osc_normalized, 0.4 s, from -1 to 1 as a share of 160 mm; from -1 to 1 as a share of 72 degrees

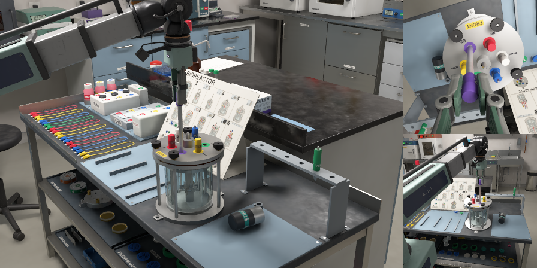R 625 -247 1131, 0 0 -100, 22 97 0, 18. Base. Camera -18 -1214 1501, 55 75 -38, 80 -60 -2

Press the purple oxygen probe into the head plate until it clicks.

[0.003, 0.007, -0.405, 0.000, 0.000, 0.000, 1.00, 0.000, 0.000, 0.000]
